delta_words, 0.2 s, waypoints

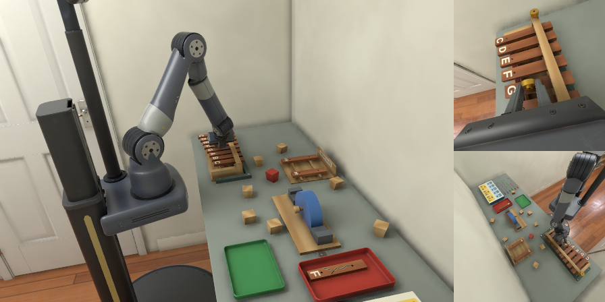R -92 654 1353, -14 71 69, 98 0 19, 26. Base. Camera 737, -4 45 89, 100 9 0

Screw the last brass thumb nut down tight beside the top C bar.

R down 4 away 1 tipaway 0 close 6 B500500500
